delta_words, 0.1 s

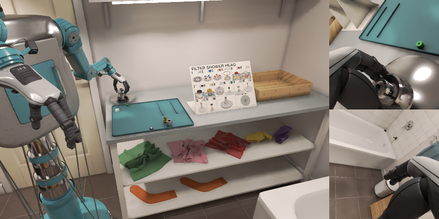R -228 236 363, 0 100 0, 88 0 -48, 96, tips 15 -12 123, 21 106 124, 4 106 125. L -322 601 1420, 1 100 0, -98 1 21, 50, tips 15 -13 124, 24 -79 125, 6 -78 125. Base. Camera 1465, -1 47 88, 100 3 0

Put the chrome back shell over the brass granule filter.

R right 0 L down 2 near 1 tipaway 0 open 1t500501500i500499500m500499500 B500500500
